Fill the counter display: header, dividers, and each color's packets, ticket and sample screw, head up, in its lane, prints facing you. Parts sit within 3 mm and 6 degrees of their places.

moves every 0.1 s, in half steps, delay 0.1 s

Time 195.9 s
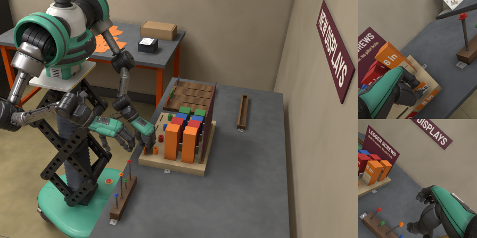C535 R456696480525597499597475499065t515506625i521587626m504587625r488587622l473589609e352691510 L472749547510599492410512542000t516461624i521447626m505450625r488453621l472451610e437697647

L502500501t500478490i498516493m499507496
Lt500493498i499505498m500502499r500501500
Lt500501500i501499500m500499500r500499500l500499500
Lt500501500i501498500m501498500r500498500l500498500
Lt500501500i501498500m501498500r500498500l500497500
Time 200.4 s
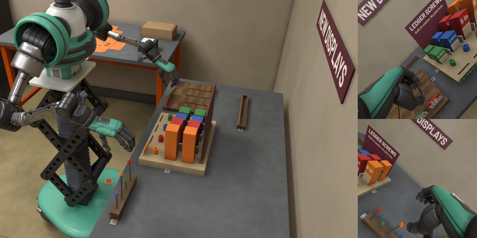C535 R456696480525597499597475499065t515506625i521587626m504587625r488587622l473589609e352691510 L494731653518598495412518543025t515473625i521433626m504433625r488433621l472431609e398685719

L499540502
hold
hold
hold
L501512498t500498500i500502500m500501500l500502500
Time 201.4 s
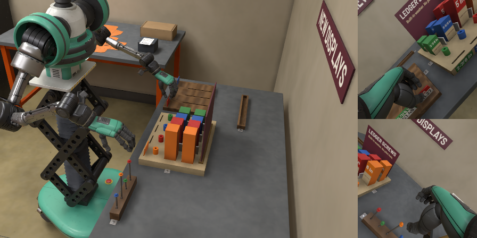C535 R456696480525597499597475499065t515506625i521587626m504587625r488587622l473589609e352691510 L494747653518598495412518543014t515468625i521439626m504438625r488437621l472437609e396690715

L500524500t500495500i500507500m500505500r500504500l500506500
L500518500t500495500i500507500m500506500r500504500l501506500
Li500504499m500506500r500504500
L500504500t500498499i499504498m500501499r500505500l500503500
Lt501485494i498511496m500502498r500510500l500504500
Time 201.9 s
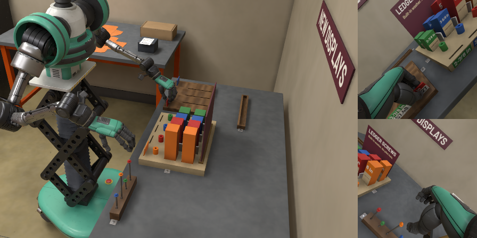C535 R456696480525597499597475499065t515506625i521587626m504587625r488587622l473589609e352691510 L494752653518598495412518543002t516463625i522445627m504447626r488443621l473446610e396692713

Lt503473487i498518492m501505496
L500498500t504465482i498523490m501508496
L500482500i498523489r501505498
L498462495r501506497
L494446472502502496500i497524489
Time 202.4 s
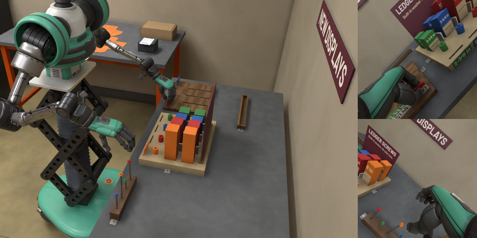C535 R456696480525597499597475499065t515506625i521587626m504587625r488587622l473589609e352691510 L494751653518598495412518543000t516460624i521446626m505448624r488451622l473450610e396692713

L488440447503502495500r501504498
L483450422506500492500
L478466404509500487500
L476476395511502483500
L474482394511502483500
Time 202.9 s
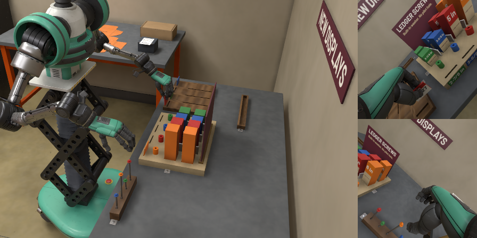C535 R456696480525597499597475499065t515506625i521587626m504587625r488587622l473589609e352691510 L491739638524597499413522544000t516460624i522446626m505448624r488451622l473450610e394698705

L474486394509502482500
L474490394509502482500
L474490394508502484500e493526419
L474490394507502486500e501520425
L475492396504502491500e526516439
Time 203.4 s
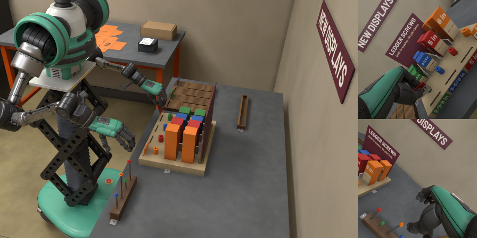C535 R456696480525597499597475499065t515506625i521587626m504587625r488587622l473589609e352691510 L484735610539592507418531548000t516460624i522446626m505448624r488451622l473450610e390708682

L477494397502502496500e554510453
L477498397e571506455
L479502398e570502448
L478516404e546500438
L480530414500500500500e518498436
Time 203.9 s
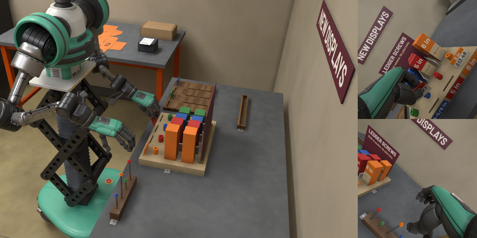C535 R456696480525597499597475499065t515506625i521587626m504587625r488587622l473589609e352691510 L478733582543590509420534549000t516460624i522446626m505448624r488451622l473450610e403711667

L485540446
L492542476
L498526495
L499510502499500502500
Lt502467483r500505497
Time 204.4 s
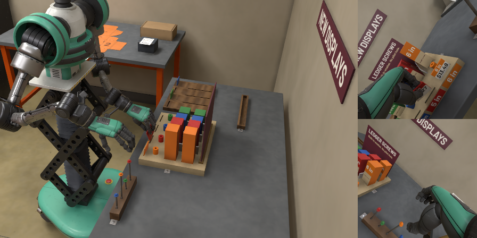C535 R456696480525597499597475499065t515506625i521587626m504587625r488587622l473589609e352691510 L475742569543590509420534549000t516460624i522446626m505448624r488451622l473450610e405711658

hold
hold
L504502502496496504500
L506506505493492510500
L504508504494494508500
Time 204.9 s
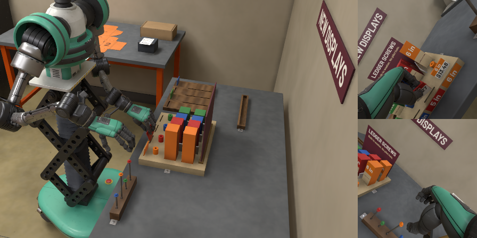C535 R456696480525597499597475499065t515506625i521587626m504587625r488587622l473589609e352691510 L475743569541591509418533548000t516460624i522446626m505448624r487451621l473450610e405711657

L502510501
L496508498
L494504495
L492502494
L494502495499498502500
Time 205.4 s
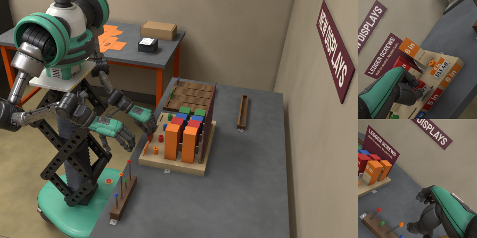C535 R456696480525597499597475499065t515506625i521587626m504587625r488587622l473589609e352691510 L475745569538592507416531545000t516460624i522446626m505448624r487451621l473450610e404711657

L500502496499498511500
L509502495496496522500e518496487
L513504497493496528500e531496491
L515504501493496528500e536496500
L513504504490498524500e535496506
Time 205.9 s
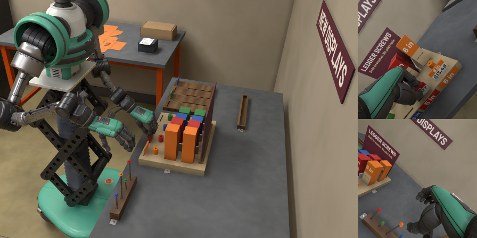C535 R456696480525597499597475499065t515506625i521587626m504587625r488587622l473589609e352691510 L475746567525597505412521542000t516460624i522446627m505449624r487452621l473450610e407710654

L511504505487500518500e530496520
L509504509483500512500e525498530
L507506508486500506500e519498529
L504508506e515498519
L501512503e511498510
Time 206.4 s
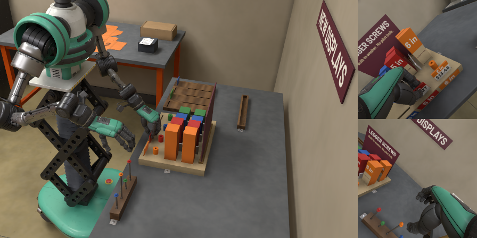C535 R456696480525597499597475499065t515506625i521587626m504587625r488587622l473589609e352691510 L477747569511599494409512540000t516460624i522447626m505449624r487452621l473450610e414709660

L501510503e508498506
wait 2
Lt501469484i497521490m500505497
Lt500484494i498511496m500503499r501502499
Lt500501500i501500500m501500500r500499500
L501498503i501499500m500499500l500499500
Lt500501500i500498500m500498500r500498500l500498500
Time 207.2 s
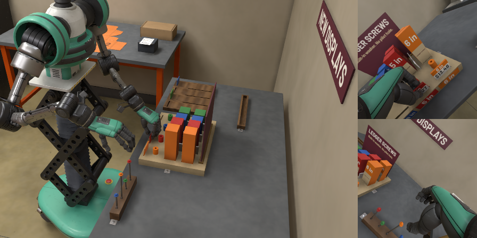C535 R456696480525597499597475499065t515506625i521587626m504587625r488587622l473589609e352691510 L477749569511599494409512540000t516461624i522446627m505448624r487451621l473450610e416709661

Lt499501500i500498500m500498500r500498500l500497500
Lt499503500i500497500m500497500r500496500l500496500
Li500494499m500497500r500495500l500495500
L500486500t499506500i499493499m499493501r500490500l500489500
L500468500t499509500i499491499m499489501r500491500l500486500
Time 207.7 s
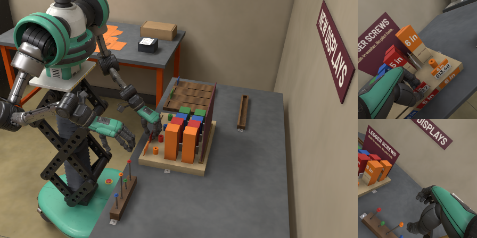C535 R456696480525597499597475499065t515506625i521587626m504587625r488587622l473589609e352691510 L477749569511599494409512540007t516465625i522442626m505444624r487447621l473446610e416709661

L505446512t499507500r500491500l500492500e516496508
L513428529r500492501l500493500e537490529
L521426553e537488547
L526436573e513494551
L530448588r500499500
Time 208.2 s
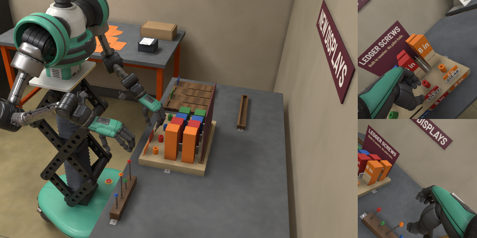C535 R456696480525597499597475499065t515506625i521587626m504587625r488587622l473589609e352691510 L480735575511599494409513540025t515473625i521433626m504434625r487434622l473432610e422707667

L530456593
L534460595
L535464596
L534468597
L534472599
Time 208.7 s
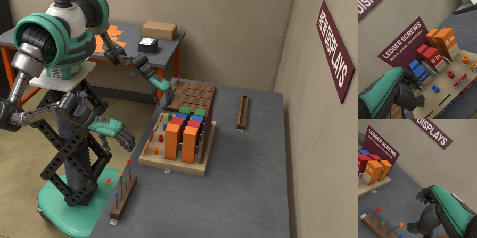C535 R456696480525597499597475499065t515506625i521587626m504587625r488587622l473589609e352691510 L488723600511599493409513540025t515473625i521433626m504433625r487433622l473431610e422704685

L533474601500498500500
L531478600
L530480602
L529484604
L526488605
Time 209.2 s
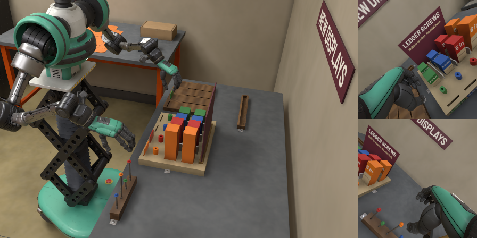C535 R456696480525597499597475499065t515506625i521587626m504587625r488587622l473589609e352691510 L497717627511599493409513539025t515473625i521433626m504433625r487433622l473431610e419695705

L522492605
L519498605
L519502605
L517508606
L512512606
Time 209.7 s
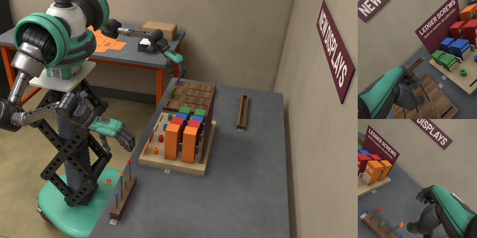C535 R456696480525597499597475499065t515506625i521587626m504587625r488587622l473589609e352691510 L503715655511599493409513539025t515473625i521433626m504433625r487433622l473431610e411681722

L509518605
L507522604
L504528605502502496500
L502532604504504491500
L501536601504506491500
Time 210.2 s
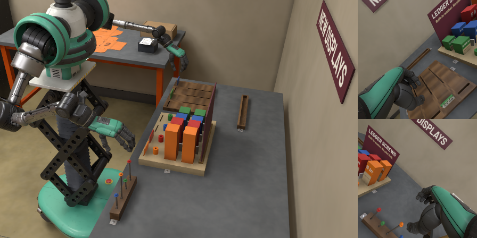C535 R456696480525597499597475499065t515506625i521587626m504587625r488587622l473589609e352691510 L506721683512599494409513540025t515473625i521433626m504433625r487433622l473431610e400673728

L500542598504504493500
L501552592503502495500
L502562581
L502562555
L500556527
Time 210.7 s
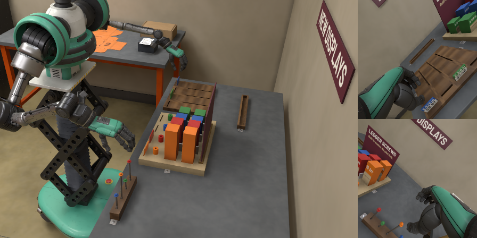C535 R456696480525597499597475499065t515506625i521587626m504587625r488587622l473589609e352691510 L506733708517598495411518543025t515473625i521433626m504433625r487433622l473431610e396674727

L500536509
hold
hold
hold
hold
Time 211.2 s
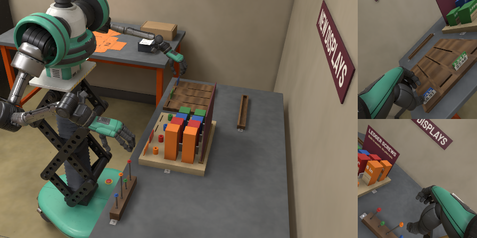C535 R456696480525597499597475499065t515506625i521587626m504587625r488587622l473589609e352691510 L507741712517598495411518543025t515473625i521433626m504433625r487433622l473431610e397677726

L501512498t500495500i500504500m500504500r500505500l500505500
L501524498501502498500t500494500i500505500m500505500r500506500l500506500
L503530499i500506500m500505500r500506500
L503530499t500495500i500506500m500505500r500506500l500506499
L500532500t500495500i500506500m500505500r500506500l500506500
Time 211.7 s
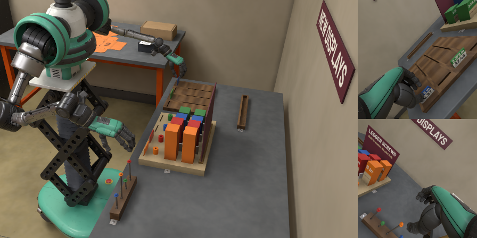C535 R456696480525597499597475499065t515506625i521587626m504587625r488587622l473589609e352691510 L507746712518598496412518544014t515468625i521438626m504438625r487439622l472437610e398679724

L497530501t500495500i500506500m500505500r500506500l500506500
L498526499t500495500i500506500m500505500r500506500l500505500
L500520500t500495500i500506500m500505500r500506500l500505500
L500510500t500499500i500502500m500505500
L500504500t500492497i499506498m500501499r500504499l500504500
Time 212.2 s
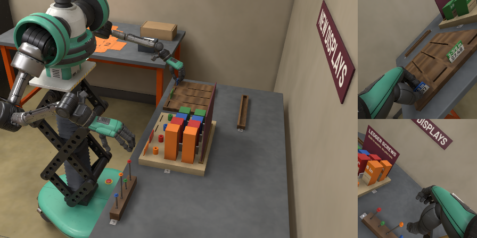C535 R456696480525597499597475499065t515506625i521587626m504587625r488587622l473589609e352691510 L507753712518598495412518544002t515462625i522445627m504446626r487448622l472446609e399683721

Lt502479491i498513494m500503497
Lt504467483i498519491m500506495
L500498500t504466482i498521490m501508496r501505498
L500480500l500501500
L500460496i497522490
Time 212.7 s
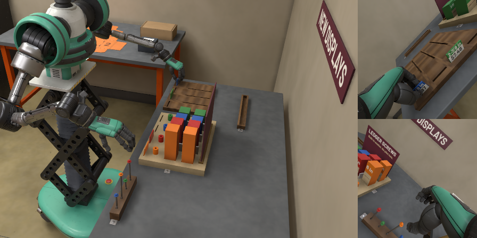C535 R456696480525597499597475499065t515506625i521587626m504587625r488587622l473589609e352691510 L507752712518598496412518543000t517459624i523445626m505448624r487451621l472449609e399682722

L496444471502500496500r501505498
L488436443504502493500
L483446418504502491500
L477464402505502489500
L476478395505502489500
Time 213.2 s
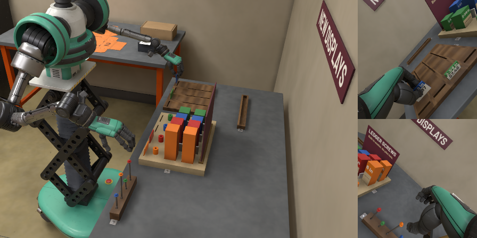C535 R456696480525597499597475499065t515506625i521587626m504587625r488587622l473589609e352691510 L504739699524597499413522545000t517459624i521445626m505448624r487452621l472450609e393678725

L477484393508500488500
L477488393508500488500
L475492392506502487500
L475494392507502486500
L475496392507502486500t502468483i498523489r501505498
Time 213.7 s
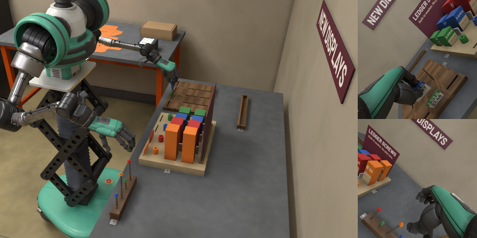C535 R456696480525597499597475499065t515506625i521587626m504587625r488587622l473589609e352691510 L498735670534594504416528547000t517459624i521445626m505448624r487452621l472450609e384691712

L475494392506502487500
L475494392506502492500
L475494392505502494500m500506497r501502499
L477494393e487526418
L477494393e502518445
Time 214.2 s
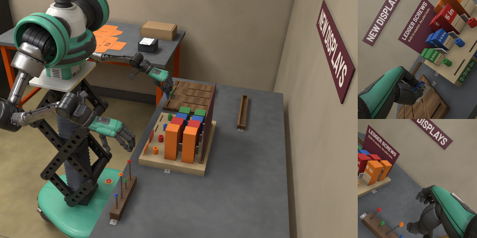C535 R456696480525597499597475499065t515506625i521587626m504587625r488587622l473589609e352691510 L492733641543590509420533549000t516459624i520445626m505448624r487453621l472450609e377704689

L477496393e520514470
L474498394t501468483i499523488r501503498e529514481
L474496394e538514481
L474500395e546514480
L475506396e554514477
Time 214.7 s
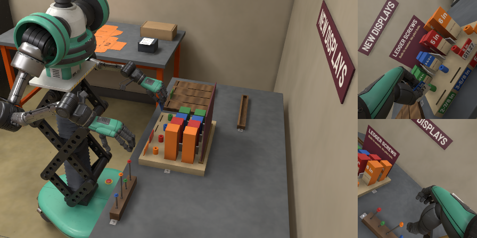C535 R456696480525597499597475499065t515506625i521587626m504587625r488587622l473589609e352691510 L485732612543590509420533549000t516459624i521445626m505448624r488452621l472450609e382708678

L477520402e560512478
L478534413e560508483
L485544446e549502495
L494544477e535500506
L498528495500500500500e520500510
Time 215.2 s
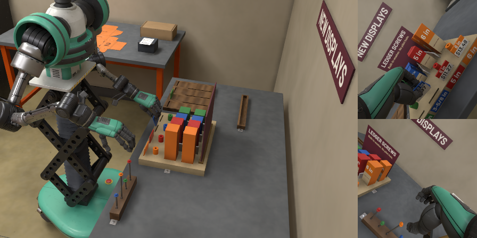C535 R456696480525597499597475499065t515506625i521587626m504587625r488587622l473589609e352691510 L480740591543590509420533549000t516459624i521445626m505448624r488452621l472450609e396710673

hold
hold
hold
L500500500
L501504503501500503500i498523489m499505498r501504498
L503508504502500505500
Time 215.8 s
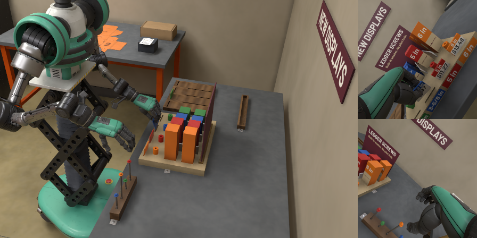C535 R456696480525597499597475499065t515506625i521587626m504587625r488587622l473589609e352691510 L480742591543590509420533549000t516459624i521445626m505448624r488452621l472450609e399710674

L503510504
L502510501501500503500
L500510500
L496506498
L493504496
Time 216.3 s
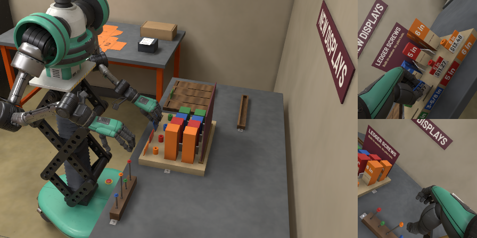C535 R456696480525597499597475499065t515506625i521587626m504587625r488587622l473589609e352691510 L480745591540591510419530550000t516459624i522445626m503448625r488452621l472450609e399711674

L492504494
L495502493498500504500
L503502495497498514500t500469484e523498498
L511502496495496524500e543498499
L514504498493496528500e539498497
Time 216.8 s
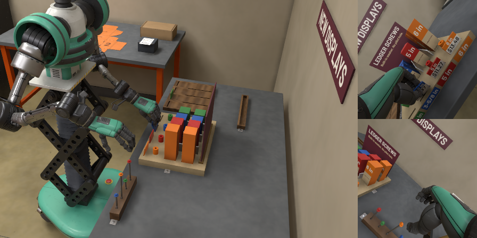C535 R456696480525597499597475499065t515506625i521587626m504587625r488587622l473589609e352691510 L479746590536593509417527549000t516459624i522445626m503448625r488452621l472450609e400711673

L513504500490496529500
L512502504488498523500
L508504506486500515500
L507506508484500510500
L505508507488500505500
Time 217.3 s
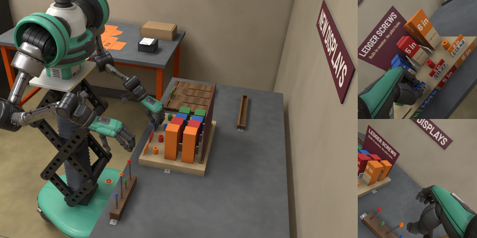C535 R456696480525597499597475499065t515506625i521587626m504587625r488587622l473589609e352691510 L481747590515599501412513546000t516459624i522445626m503448624r488452621l472450609e407710673

L503510504
L503510504
L501506503
hold
hold
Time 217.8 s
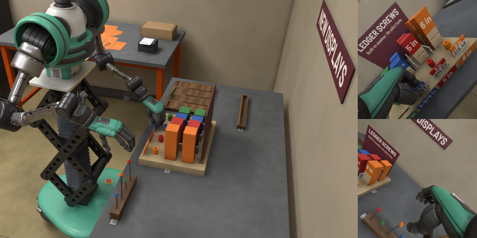C535 R456696480525597499597475499065t515506625i521587626m504587625r488587622l473589609e352691510 L482749591513599496412513545000t516459624i522445626m503448624r488452621l472450609e406710675

Lt499475488i498518492m501503498r500503499
L502500501t499491497i499506498m500501500r500501500
Lt500501500i500499500m500499500r500499500l500499500
Lt500501500l500498500
Lt500502500i500498500m500498500r500498500l500497500
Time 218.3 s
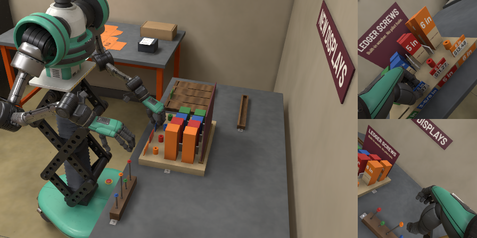C535 R456696480525597499597475499065t515506625i521587626m504587625r488587622l473589609e352691510 L482749591513599496412513545000t516461624i522444626m504447625r488451622l472449609e406710675

L500500500i500498500m500497500r500497500l500497500
Lt499500500i500499500m500499500r500498500
L500486500t499505500i500495499m500493500r500492500l499493500
L500468500t499511500i499491499m500489500r500488500l499487500
L505446513t499510500l500487500
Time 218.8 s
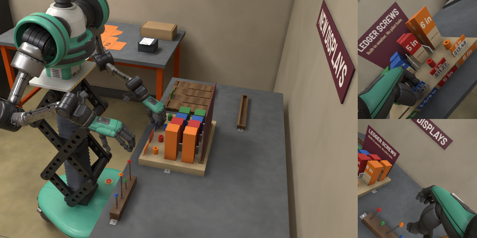C535 R456696480525597499597475499065t515506625i521587626m504587625r488587622l473589609e352691510 L482749591513599496412513545005t516463624i522441626m504444625r488447621l472445609e407710675

L510430534r500491500l501492500
L517432560r500494500l501495500
L522448582m500499500
L525462595
L528470601
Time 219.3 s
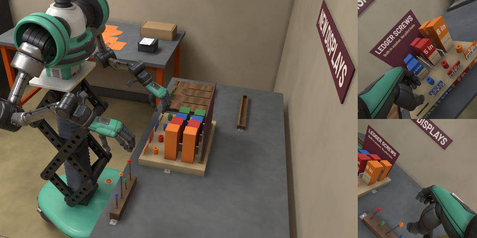C535 R456696480525597499597475499065t515506625i521587626m504587625r488587622l473589609e352691510 L485733603513599496412513545025t515473624i521433625m504434625r488433621l472431609e408708683

L527476603
L525480604e495458582
L524488605
L524492605
L519496605
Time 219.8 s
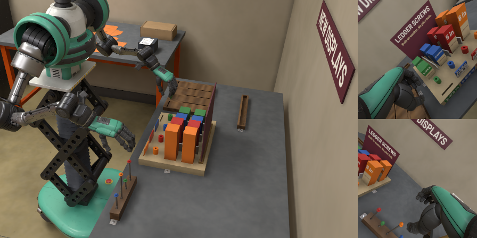C535 R456696480525597499597475499065t515506625i521587626m504587625r488587622l473589609e352691510 L492727630513599496412513545025t515473624i521433625m504433625r488433621l472430609e407698705

L517502606
L515510605499498497500
L512516606498498495500
L510530601499498493500
L509544589499498493500
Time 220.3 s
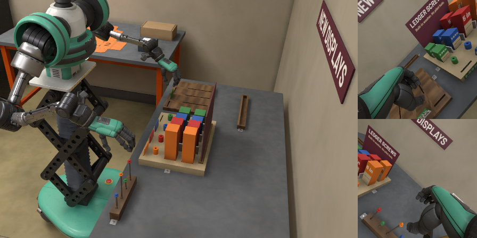C535 R456696480525597499597475499065t515506625i521587626m504587625r488587622l473589609e352691510 L497729659515599495412515544025t515473624i521433625m504433625r488433621l472430609e399683721

L507552563
L503552530501498498500
L502536510
L500516500
hold
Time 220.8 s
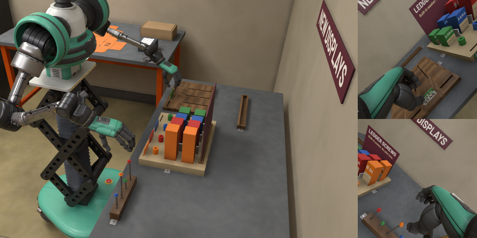C535 R456696480525597499597475499065t515506625i521587626m504587625r488587622l473589609e352691510 L498741673518598495412519543025t515473624i521433625m504433625r488433621l472430609e395680724

hold
L499510502t500499500i500501500r500501500l500501500
L497522501t500495500i500505500m500504500r500504500l500505500
L497530501
L500530500t500495500i500505500m500504500r500504500l500506500
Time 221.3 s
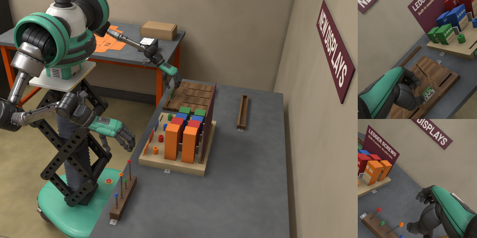C535 R456696480525597499597475499065t515506625i521587626m504587625r488587622l473589609e352691510 L498745673518598495412518543020t515471624i521435625m504435625r488435621l472433609e395681722

L500530500t500496500i500505500m500504500r500505500l500506500
L500528500t500496500i500505500m500504500l500506500
L500524500t500496500i500505500m500504500r500505500l501506500
L499518502502500501500t500496500i500505500m500504500r500505500l501506500
L498510499t500496500i500505500m500504500r500505500l500506500
